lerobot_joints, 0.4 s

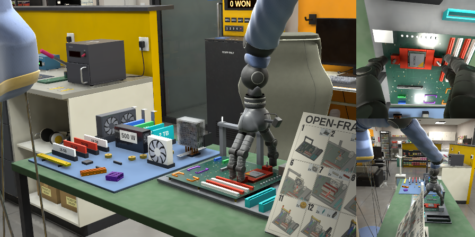R joints 87 78 -121 105 -58 -9 -38, 535 -623 57, -2 0 -100, -89 45 2, 140, tips 0 -82 177, 15 81 178, -15 81 178. Torso joints 927. Base. Camera -961 -948 577, 91 34 -24, 34 -94 -4
{"j1.pos": 87.2, "j2.pos": 77.5, "j3.pos": -121.4, "j4.pos": 104.8, "j5.pos": -58.1, "j6.pos": -8.9, "j7.pos": -38.0, "grip.pos": 92, "thumb_x.pos": 0.0, "thumb_y.pos": -81.9, "thumb_z.pos": 176.9, "index_x.pos": 15.2, "index_y.pos": 80.5, "index_z.pos": 178.2, "middle_x.pos": -15.2, "middle_y.pos": 80.7, "middle_z.pos": 177.8, "t1.pos": 926.7, "forward.pos": 0.0, "left.pos": 0.0, "turn_left.pos": 0.0}

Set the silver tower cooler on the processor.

{"j1.pos": 90.7, "j2.pos": 78.5, "j3.pos": -120.3, "j4.pos": 109.2, "j5.pos": -62.7, "j6.pos": -9.7, "j7.pos": -42.7, "grip.pos": 92, "thumb_x.pos": 0.0, "thumb_y.pos": -82.1, "thumb_z.pos": 176.4, "index_x.pos": 15.2, "index_y.pos": 80.3, "index_z.pos": 178.3, "middle_x.pos": -15.2, "middle_y.pos": 80.9, "middle_z.pos": 178.1, "t1.pos": 926.4, "forward.pos": 0.1, "left.pos": 0.0, "turn_left.pos": 0.0}
